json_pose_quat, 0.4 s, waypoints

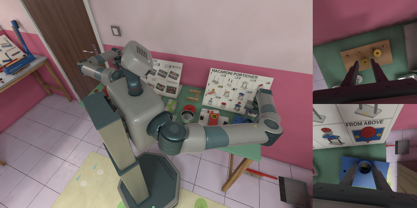R 754 -254 32, 0 0 -100, 34 -94 0, 52. L 262 808 47, 0 0 -100, 46 -89 0, 44. Base. Camera -127 -495 987, 34 60 -73, 83 -56 -7
{"right": {"position": [0.754, -0.254, 0.032], "rotation": [0.001, 0.985, 0.174, -0.001], "gripper": 0.052}, "left": {"position": [0.262, 0.808, 0.047], "rotation": [0.000, -0.971, -0.239, 0.000], "gripper": 0.044}, "base": [0.000, 0.000, 0.000]}

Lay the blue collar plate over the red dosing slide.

{"right": {"position": [0.748, -0.253, 0.076], "rotation": [-0.001, 0.985, 0.173, -0.002], "gripper": 0.042}}
